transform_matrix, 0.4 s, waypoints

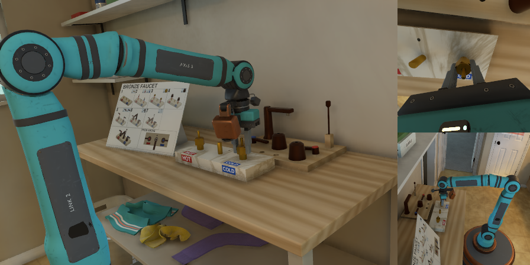R 554 4 72, 0 0 -100, 39 -92 0, 29. Base. Camera -113 -763 382, 54 81 -23, 81 -58 -11
matrix: 0.921 0.389 -0.002 0.554 0.389 -0.921 0.000 0.004 -0.002 -0.001 -1.000 0.072; gripper: 0.029
base: 0.000 0.000 0.000

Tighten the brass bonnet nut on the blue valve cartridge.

matrix: 0.931 0.364 0.005 0.556 0.364 -0.932 0.003 0.005 0.006 -0.001 -1.000 0.072; gripper: 0.044
